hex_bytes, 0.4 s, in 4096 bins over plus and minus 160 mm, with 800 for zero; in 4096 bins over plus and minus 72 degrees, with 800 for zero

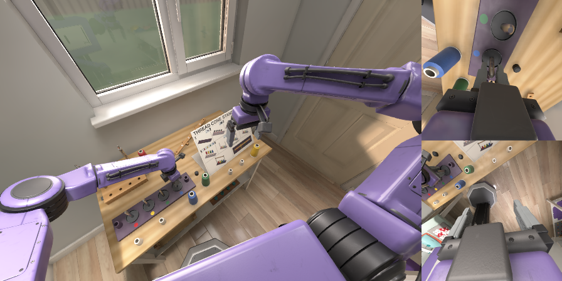R 112 354 317, 0 100 0, 95 0 31, 94. L -188 697 320, 0 100 0, -71 0 70, 22. Base. Camera 783, 0 76 65, 100 0 0

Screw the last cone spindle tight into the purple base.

8008008008008008000008057FB7FD7FE7FF2E9C3A800800800
